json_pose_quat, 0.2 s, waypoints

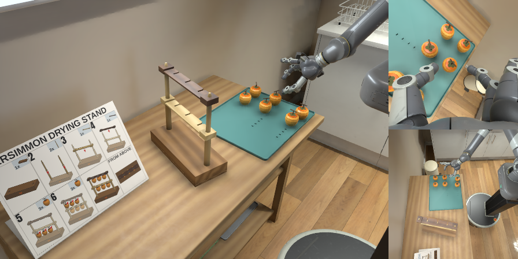R 590 -193 933, 64 24 -73, 61 -73 29, 68, tips 0 -47 176, 30 122 159, 0 44 178, -30 123 158. Camera -125 995 1622, 61 -54 -58, -66 -75 1
{"arm": {"position": [0.590, -0.193, 0.933], "rotation": [0.014, 0.857, 0.364, 0.365], "gripper": 0.068, "thumb": [0.000, -0.047, 0.176], "index": [0.030, 0.122, 0.159], "middle": [0.000, 0.044, 0.178], "ring": [-0.030, 0.123, 0.158]}}

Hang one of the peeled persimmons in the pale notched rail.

{"arm": {"position": [0.592, -0.199, 0.911], "rotation": [0.021, 0.854, 0.366, 0.369], "gripper": 0.067, "thumb": [0.000, -0.046, 0.176], "index": [0.030, 0.126, 0.156], "ring": [-0.030, 0.126, 0.157]}}
